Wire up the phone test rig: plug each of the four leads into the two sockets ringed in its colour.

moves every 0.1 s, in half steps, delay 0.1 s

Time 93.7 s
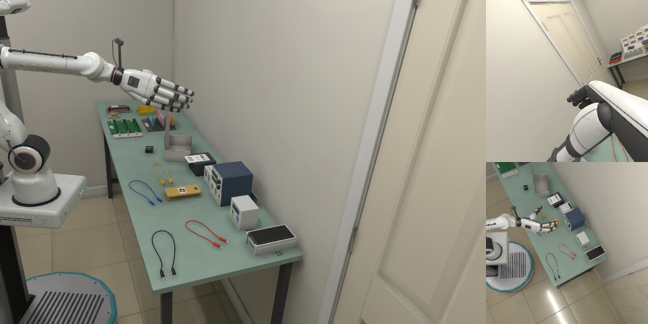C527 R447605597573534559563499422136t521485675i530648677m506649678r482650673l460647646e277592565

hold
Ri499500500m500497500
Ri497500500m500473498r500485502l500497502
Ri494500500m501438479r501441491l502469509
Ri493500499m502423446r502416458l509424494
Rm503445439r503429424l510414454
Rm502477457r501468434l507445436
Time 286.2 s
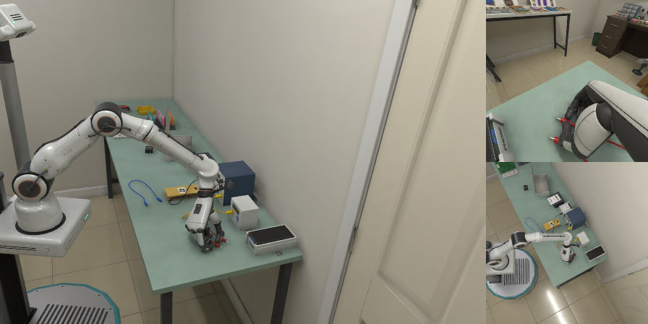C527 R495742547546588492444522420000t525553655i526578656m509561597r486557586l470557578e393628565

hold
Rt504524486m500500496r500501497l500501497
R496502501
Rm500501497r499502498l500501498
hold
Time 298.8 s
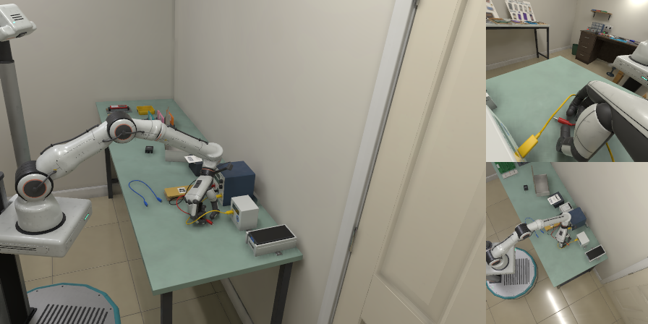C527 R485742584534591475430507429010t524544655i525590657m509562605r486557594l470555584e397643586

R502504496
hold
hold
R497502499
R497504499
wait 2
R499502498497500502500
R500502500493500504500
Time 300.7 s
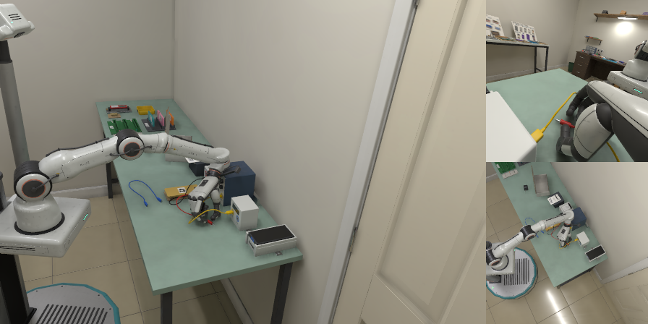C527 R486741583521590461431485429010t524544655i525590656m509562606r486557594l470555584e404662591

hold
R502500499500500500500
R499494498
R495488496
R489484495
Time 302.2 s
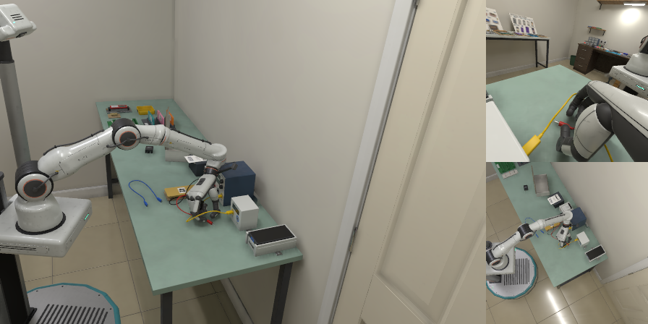C527 R485739584528590468430496428010t524544655i525589656m509562606r486557594l470555584e400651588

R497506499512500489500
R498514497508500494500
R498514497505500497500
R499508496
R499504498
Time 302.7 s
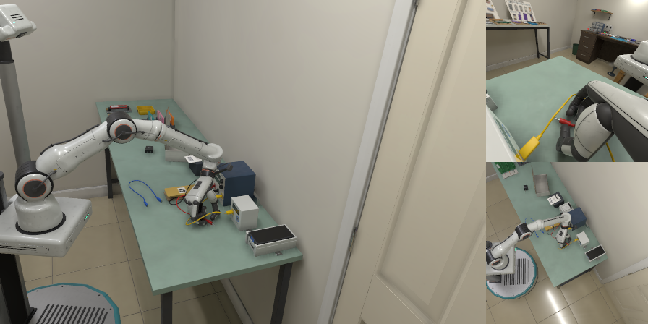C527 R486742584535590475430507428010t524544655i525589656m509562606r486557594l470555584e397643586

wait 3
R498500497
R499502498
hold
Ri499501501
hold
hold
Rt500505500i500496501
hold
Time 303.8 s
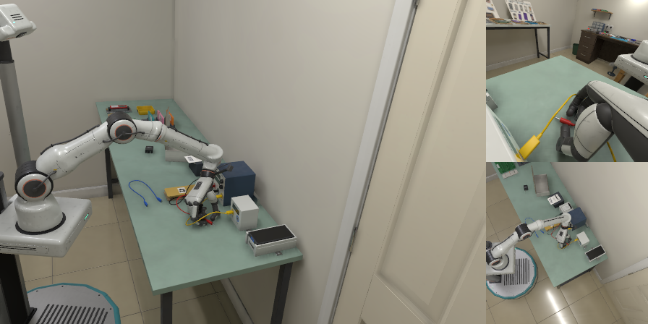C527 R486743584535590475431507428010t524544655i525589656m509562606r486557594l470555584e398644586

Ri501495500
Rt500503500i501495500
Ri501495500
Rt500502500i500496500
R498500497t500503500i500496500
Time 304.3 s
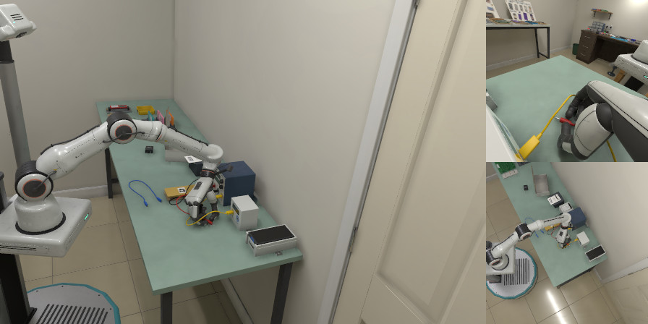C527 R486743584535590475430507428001t524550655i526583656m509562605r486557594l470555584e398644586

Rt500504500i500496501
Rt500499500i500496501
Rt500504498i500497498m500500499r500500499
R499502498i500496498m500500498r500500498l500500498
Ri501497498m500500497r500500497
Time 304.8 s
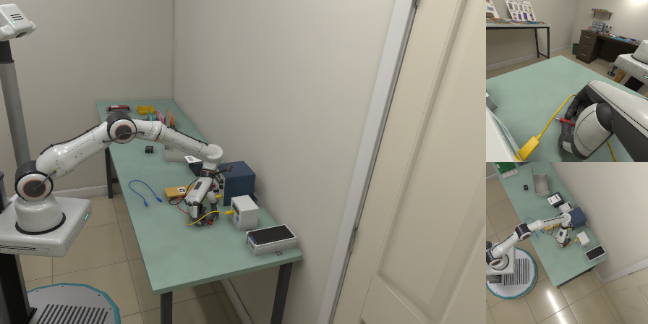C527 R486743584535590475430507428000t524551655i526578657m509562605r486557594l470555584e398644586

R499502498m500500497l500501498
Rr500501498
R499502498l501500499
hold
R499504498
hold
hold
R499502498
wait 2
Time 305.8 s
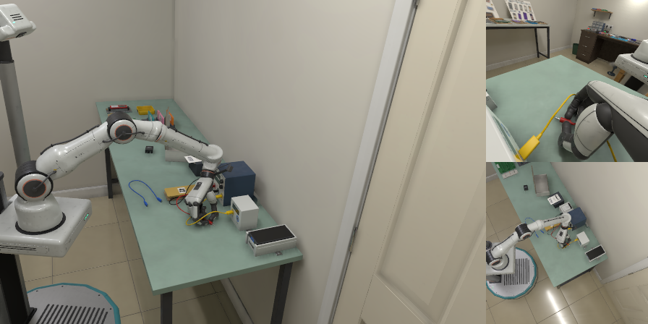C527 R486743584535590475430507429000t524552654i527578656m509562602r486558590l470556581e398644586

hold
hold
hold
hold
hold
hold
R498504497
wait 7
R499504498
hold
hold
hold
hold
Rt500504499m500500499r500500499l501498496
hold
hold
hold
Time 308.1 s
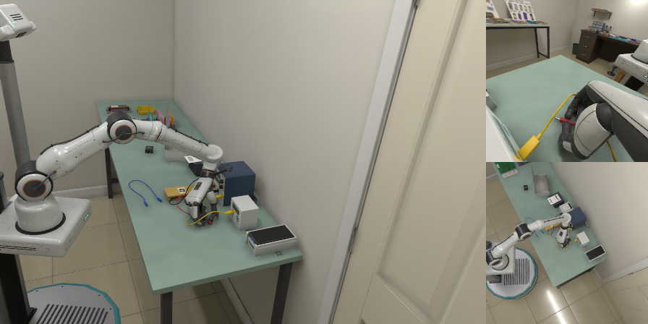C527 R486743584535590475430507429000t524552654i527578656m509562601r486558589l470554578e398644586

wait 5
R499506498499500503500t500500501i499504501m500500503r500500503l500500504
R499506498498500504500
R499506498496500505500t500499501i498505502m500500503r500500503
R498506497495500503500m500500502r500499502l501501502
hold
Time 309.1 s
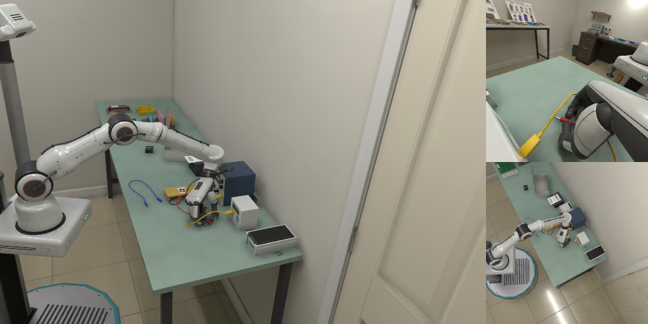C527 R486743584533591474430504428000t525553654i526581656m509562604r486558592l470554581e399646586

Ri499503502l500501502
hold
Rl500501502
Rt500503499i500499500
Ri500498499m500500498r500501498l501501499
Ri500497499m500500497r500501497l500501498
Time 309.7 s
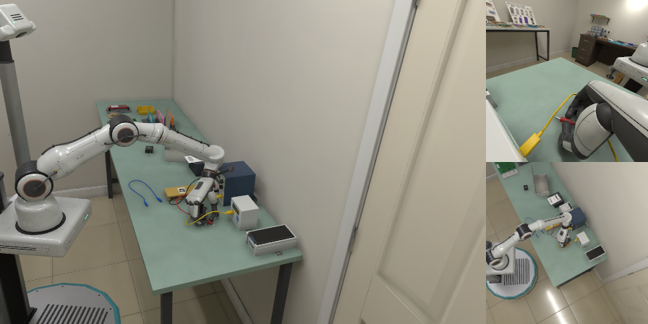C527 R486743584532590472430503428000t525553654i526581656m509561605r486557594l470555585e399647587

Rl500500497
Rr500500498l500500498
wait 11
R491498504501498502500
R485492513502496503500
R477492523506490508500
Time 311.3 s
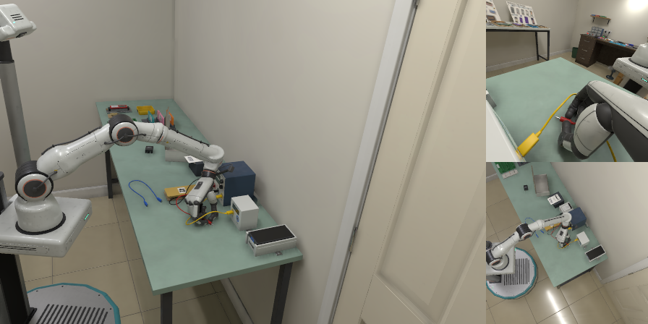C527 R485743585532591473431503428000t525553654i526580656m509562602r486557590l470556581e399646587

R473492528508484512500t500503499m500500499
R471496529509482510500t500503499i500497499m500500498r500500499
R475500524508486509500t500504499l501500499
R485506513504492507500i501496498
R492510506t501505498i501495498m500500499r499501499
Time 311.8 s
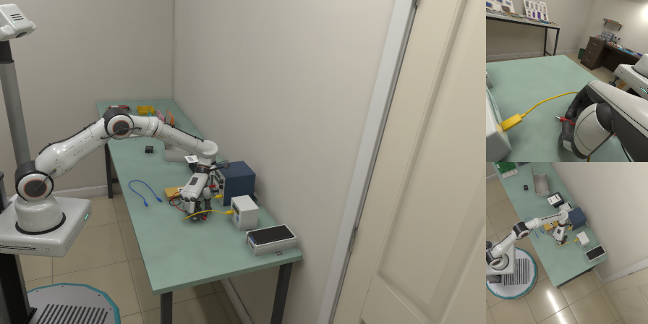C527 R478743592527595483441502420000t525554654i526580656m509562600r486557589l470556581e394640588

Rt501506498r499501499l500501499
Rt500503499i500498500
hold
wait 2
R499498498500500500500m499500501r500500501l501499501
hold
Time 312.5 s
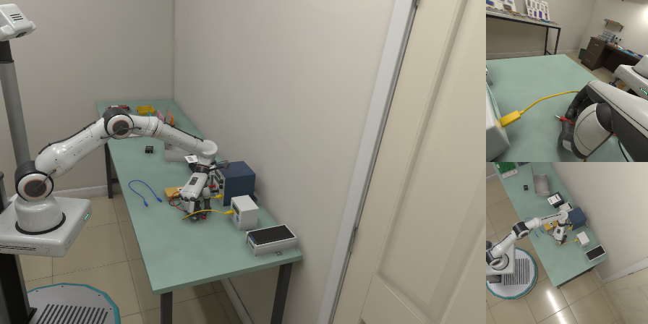C527 R478743593526595483441502419000t525554654i526580655m509562600r486558588l470557580e394640588

hold
hold
R499498498
hold
Ri501497499
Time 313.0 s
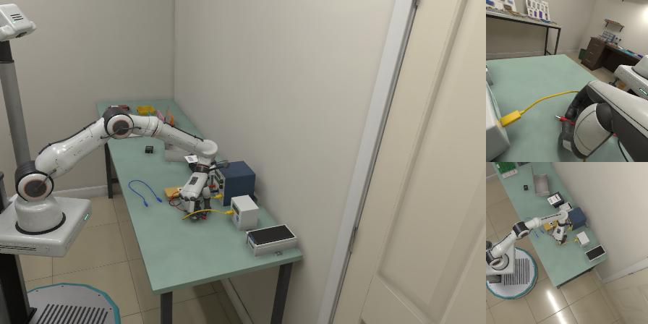C527 R478743593526595484441502419000t525554654i526580656m509562600r486558589l470556581e394640588

Rt500504498i501496498
hold
R496506498498500497500t500501499i500499499m500500501r500500501l500500501
R496510498494500494500t500496500i499503500m500500503r500500503l500500503
R494508499493500493500t499494501i498506501
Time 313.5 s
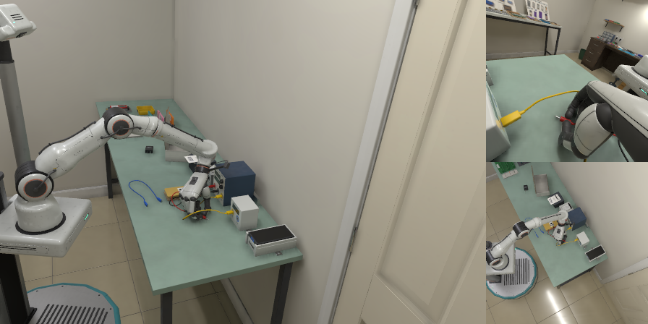C527 R478743593527595483441502419000t525554654i527580655m509561601r486558589l470556581e394640589

R496506501492500491500t499493501i498507501m500500503r500500503l500500502
R497504499492500491500t499494502i499507502m500500503l501499502
R497504499493500493500t499494502
Ri499504502
Ri499504502
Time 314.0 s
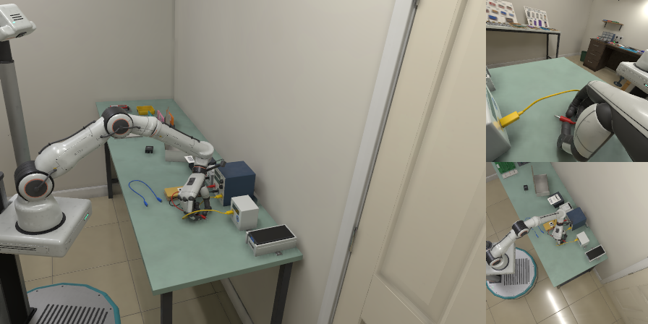C527 R478743593534591476441501419003t525549653i526586656m509561605r486557593l470555585e393640591

Rt498495502
hold
Rt499502502i500499502
R498504497t499504501i500497501
R497504495i500496501
R497504492t499504500i500495500
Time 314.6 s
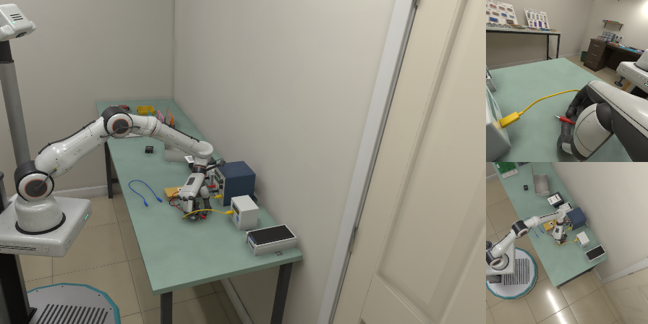C527 R478743593534591476441500419002t525549654i525585657m509561606r486557594l470555585e393640591

Ri500495500
Ri501495500
Rt500498500i500499500
R498502497t501508497i502491496m500501498r500500498l500501498
Rt502517492i503483491m500500495r500500496l501500496
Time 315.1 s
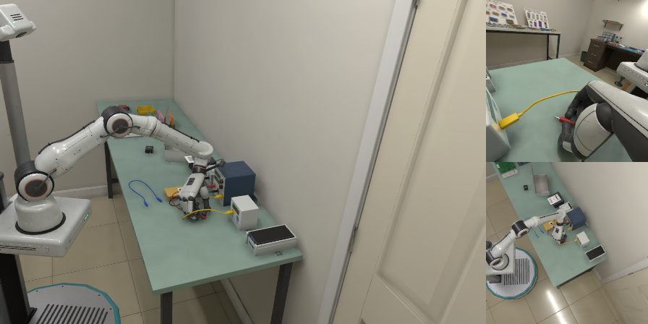C527 R478743592534591476441500419000t525551654i526580656m509561605r486557594l470555585e393640591

Rt503523488i504478486r500500496l501500496
Rm500500495r500500496l501501496
Rt503523488m500500495r500500496l501501496
Ri504479487r500501496
Rm500500497l502498498
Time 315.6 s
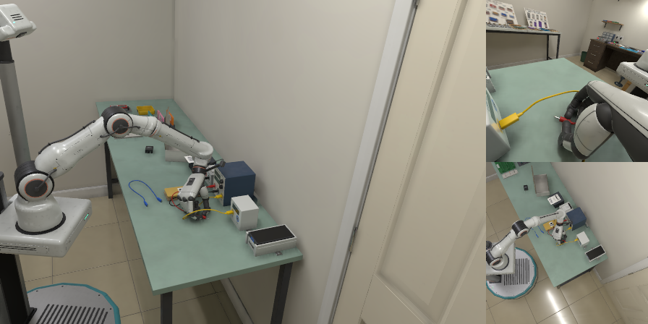C527 R478743592534591476441500419000t525553654i527578656m509562597r486557587l470556579e393640591

hold
hold
hold
hold
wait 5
R493492504
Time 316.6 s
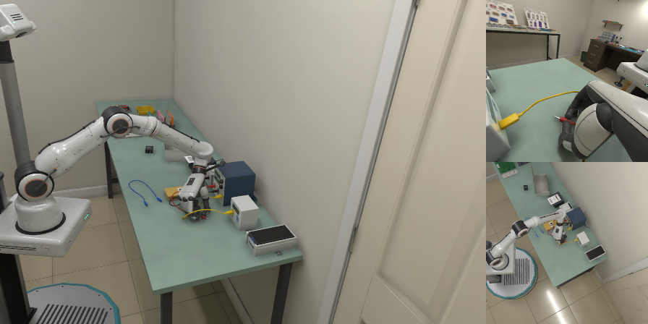C527 R478743592534591476441500419000t524553654i526578656m509562595r486558585l471555577e393640591

R488478511499500498500
R477456516499492498500
R465438519500486500500
R457424522500480500500
R453420527500474500500
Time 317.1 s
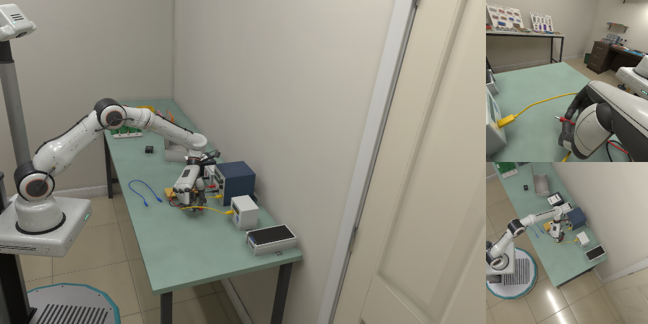C527 R472733597536591478448500415000t524553654i526578656m509562595r486558585l471555577e387633590

R451426538500470500500
R451442550498468501500
R457464561498466501500
R461478567500464500500
R465490570500464500500
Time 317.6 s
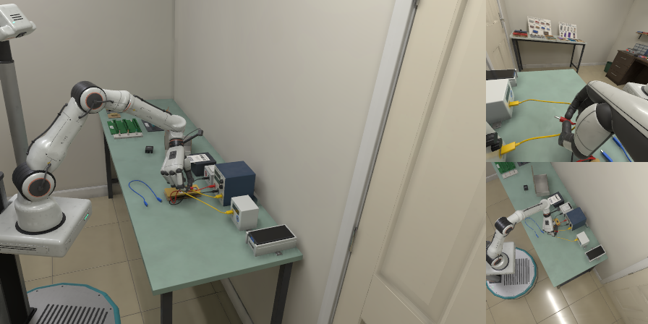C527 R460718611541590490476500403000t524553654i526578656m509562595r486558585l471555577e370618588

R464496572500464500500
R466498571500466500500
R467498576501464502500
R469502579501464502500
R473508586500466500500
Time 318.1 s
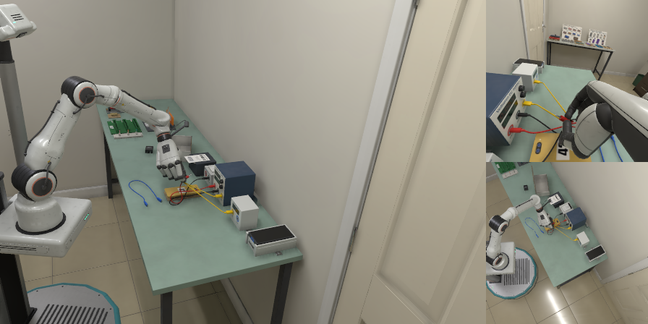C527 R454718631542591504510499401000t524555654i525581659m509562595r486558585l471555577e361614591

R485522592499468498500l499499500
R506538588497470499500
R518542577497476499500
R515524543499486498500
hold
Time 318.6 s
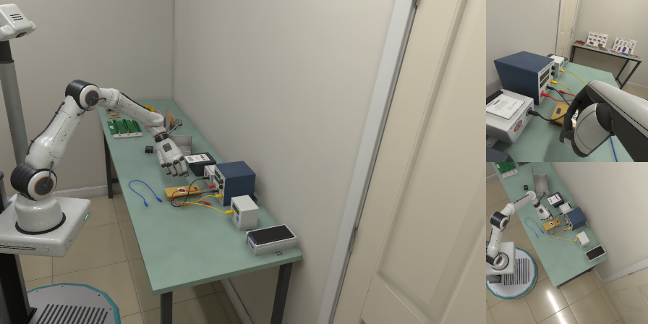C527 R453726655540591511536495407000t525559651i527574655m509561595r486558585l470554577e360620601

R501496497
hold
hold
R496496493500504500500t500491503i499508502m500500504r500499503l500502506
R491492490500510500500t499486503i498513502
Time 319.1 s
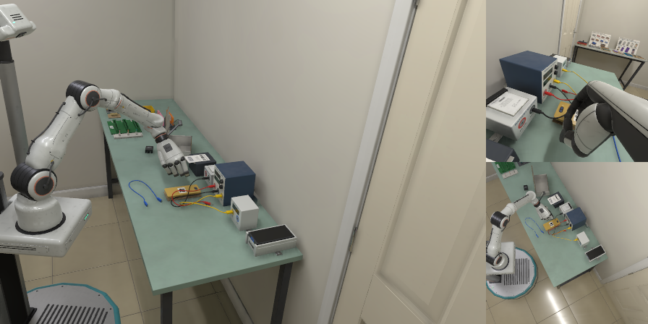C527 R453726655541590512536496407000t525559651i527574655m509561595r486558585l470554578e361621601

R485488481503520501500i498513502
R482486473503528501500i499508501m500500503r500500503l501500502
R479486469503534501500m500500503l501500502
R477486465503536501500t501500500m500500503r500500503
R477486462503536501500m500500503r500500503
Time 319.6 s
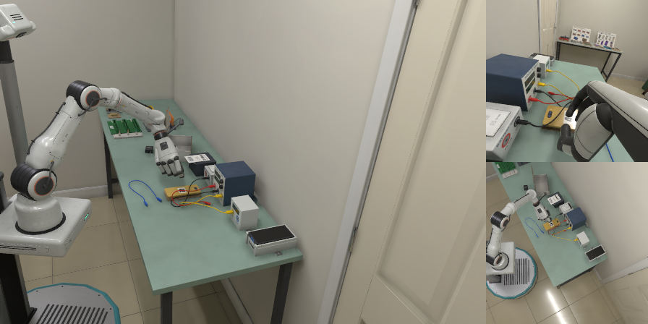C527 R448723648543590504513498401008t524546654i525588657m509561601r486557591l470555584e361621601

R479488461501536502500m500500503r500500503
R479494459501538502500m500501503
R483498456500538500500
R485502452500538500500
R486504451500538500500t500501500
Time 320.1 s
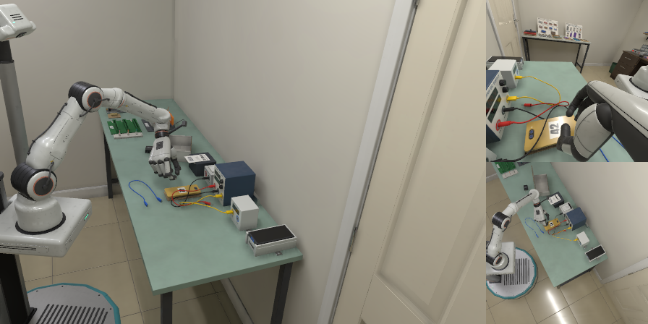C527 R443721637542590491479500402007t525546654i525588657m509562605r486557594l470555585e363621601

R488506450498538501500
R488506450498536501500
R490506453500532500500
R492506460500530500500
R492504467501524502500
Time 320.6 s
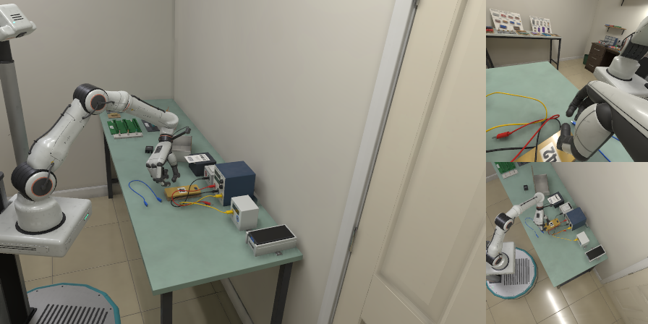C527 R440723624537590478448501414007t525547654i525588657m509562605r486557594l470555585e368623599

R494504473499520503500
R497500481498512501500
R497500488500508500500
hold
hold
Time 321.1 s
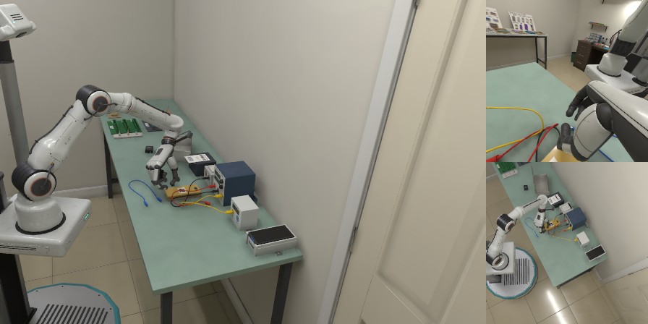C527 R438724618533591474437500422007t525547654i525588657m509562605r486557594l470555585e371623597

hold
R502498499500496500500
R503498498500490500500
R506496498500480500500
R511494498500472500500
R512492497500468500500
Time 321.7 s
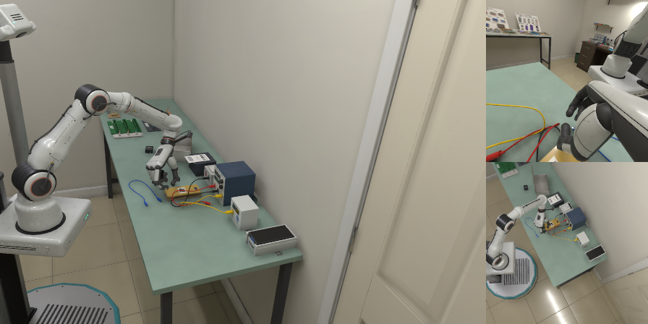C527 R440724618535591476443500418007t525547654i525588657m509562605r486557594l470555585e369622596

R513492498500466500500
R513492498500464500500
R515492497499464498500
R515492497501464497500
R515494497502466499500
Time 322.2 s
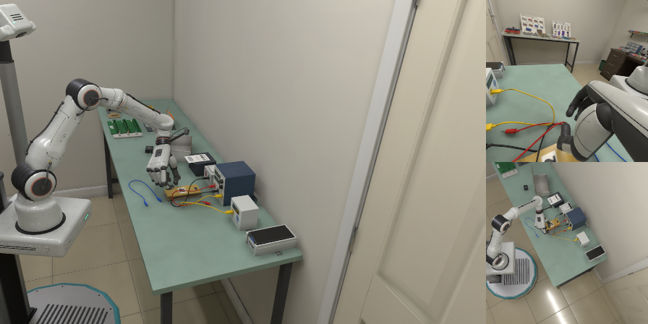C527 R444722619540591488473499404007t525547654i525588657m509562605r486557594l470555585e363616592

R515494497500466500500
R515496497500464500500
R512500497500464500500
R511502495500466500500
R512506497502466499500
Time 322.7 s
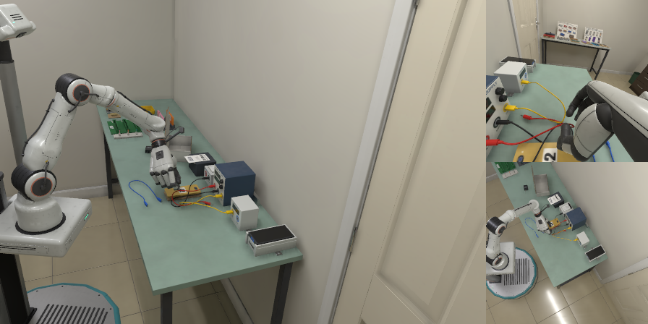C527 R449722619542591503507500400007t525547654i525588657m509562605r486557594l470555585e358610586

R511510498502466499500
R508516497500470500500
R508522497500474500500
R505534497502482499500
R501540497
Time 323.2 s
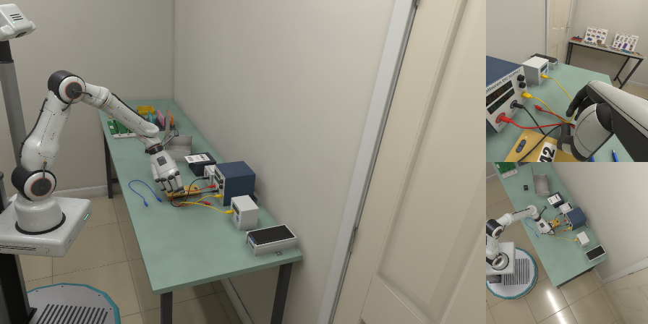C527 R452726620539591515536500407007t525547654i525588657m509562605r486557594l470555585e355607580

R498532497
R498518497
R499506498500500500500
R499500498i500499500
hold
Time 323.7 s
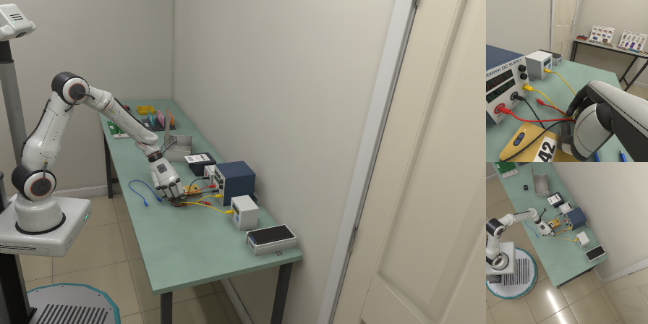C527 R452733620539591517539500408007t525547654i525588657m509562605r486557594l470555585e357609582

hold
R501502497495500511500t500504500i501495500
R501506497490500521500
R499506498490500524500t500504500i501495500
R497506499490500524500t500503500i500495500
Ri500495500
